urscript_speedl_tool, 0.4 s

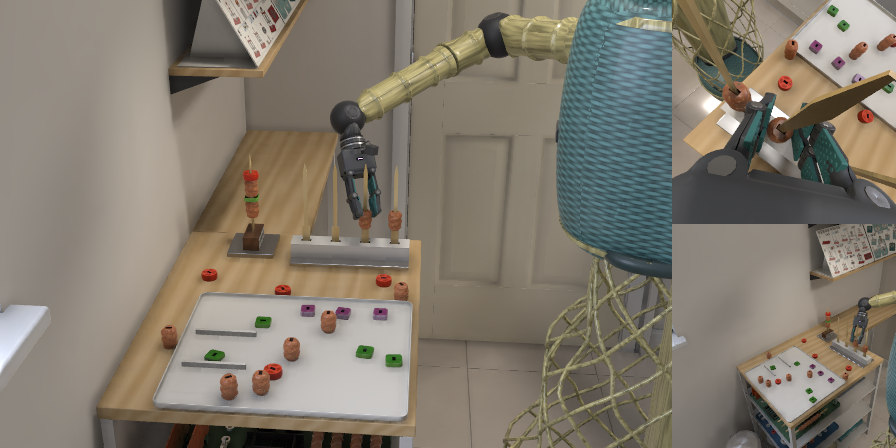R 68 910 1993, 19 79 -59, -95 0 -30, 32. Base. Camera 1049, 0 43 90, 100 0 0

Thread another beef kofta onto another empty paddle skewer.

speedl(in_tool([-0.001, 0.000, 0.000, 0.00, 0.00, 0.00]), a=5)
rq_move(151)
set_base([0.000, 0.000, 0.000])
